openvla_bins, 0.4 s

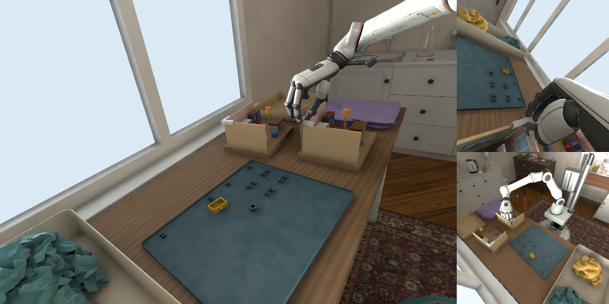R 260 -122 831, -7 87 49, -99 0 -15, 9, tips 21 51 176, 33 81 178, 9 81 178, -14 61 79, -31 59 72. Base. Camera 486, -14 -87 -47

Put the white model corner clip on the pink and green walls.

132 130 125 125 129 124 0 128 128 128 128 128 128 128 128 128 128 128 128 128 128 128 128 128 128
